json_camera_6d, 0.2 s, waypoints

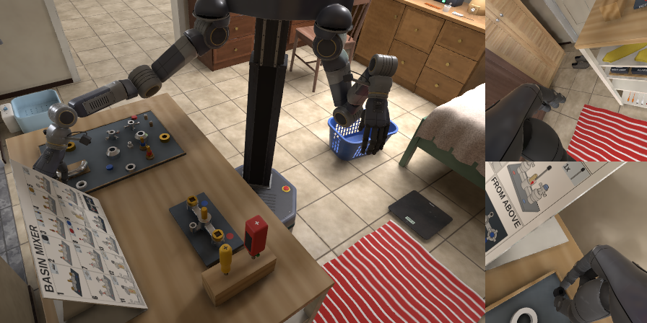R -589 82 1049, -4 71 70, -41 62 -67, 3, tips 15 34 124, 16 59 126, 7 44 65, -10 41 58, -22 41 52. L 400 -75 1075, -4 72 69, 13 -68 72, 96, tips 15 12 123, 21 -106 124, 4 -106 125, -13 -107 122, -28 -104 102. Base. Camera 1693, 4 -72 -70
{"right": {"position": [-0.589, 0.082, 1.049], "rotation": [0.911, 0.315, -0.265, -0.409, 0.624, -0.665], "gripper": 0.003, "thumb": [0.015, 0.034, 0.124], "index": [0.016, 0.059, 0.126], "middle": [0.007, 0.044, 0.065], "ring": [-0.010, 0.041, 0.058], "little": [-0.022, 0.041, 0.052]}, "left": {"position": [0.400, -0.075, 1.075], "rotation": [-0.990, -0.122, 0.066, 0.132, -0.684, 0.718], "gripper": 0.096, "thumb": [0.015, 0.012, 0.123], "index": [0.021, -0.106, 0.124], "middle": [0.004, -0.106, 0.125], "ring": [-0.013, -0.107, 0.122], "little": [-0.028, -0.104, 0.102]}, "base": [0.000, 0.000, 0.000]}

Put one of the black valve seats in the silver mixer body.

{"right": {"position": [-0.582, 0.056, 1.019], "rotation": [0.917, 0.305, -0.256, -0.396, 0.630, -0.668], "gripper": 0.000, "thumb": [0.015, 0.039, 0.123], "index": [0.016, 0.054, 0.124], "middle": [0.007, 0.045, 0.065], "ring": [-0.010, 0.042, 0.058], "little": [-0.021, 0.040, 0.053]}, "left": {"position": [0.401, -0.075, 1.075], "rotation": [-0.990, -0.122, 0.066, 0.132, -0.683, 0.718], "gripper": 0.096, "thumb": [0.015, 0.012, 0.123], "index": [0.021, -0.106, 0.124], "middle": [0.004, -0.106, 0.125], "ring": [-0.013, -0.107, 0.122], "little": [-0.028, -0.104, 0.102]}, "base": [0.000, 0.000, 0.000]}
